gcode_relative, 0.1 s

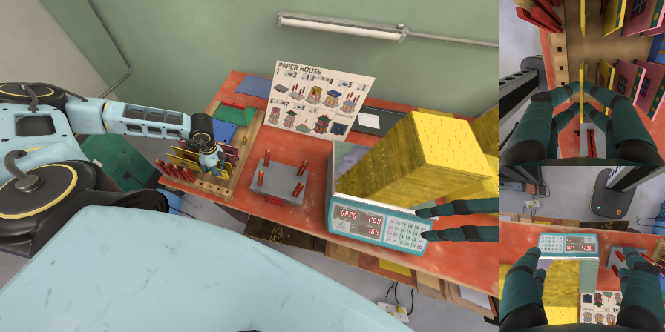R 302 -281 1196, 0 0 -100, -21 98 0, 112, tips 19 -66 131, 19 66 131, -19 66 131, -19 -66 131. L 344 283 913, 0 0 -100, 99 11 0, 0, tips 19 6 130, 19 -8 131, -19 -7 131, -19 7 130. Base. Head 25 60. Camera 113 28 1481, 45 21 -87, 43 -91 0

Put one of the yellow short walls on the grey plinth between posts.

T2 G91 G1 X0.4 Y-1.2 Z15.3
